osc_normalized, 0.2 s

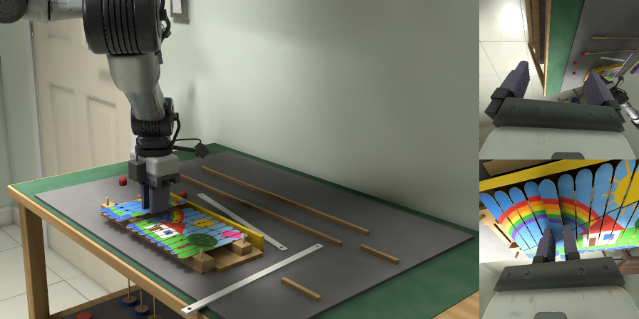R 66 -228 54, 0 0 -100, 28 -96 0, 17. L 223 330 235, 10 -38 -92, 22 -89 40, 94. Base. Camera -268 -1322 492, 41 87 -29, 91 -42 1

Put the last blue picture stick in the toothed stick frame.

[-0.002, -0.001, -0.027, 0.000, 0.000, 0.000, 0.68, 0.000, 0.000, 0.000, 0.000, 0.000, 0.000, -1.00, 0.000, 0.000, 0.000]
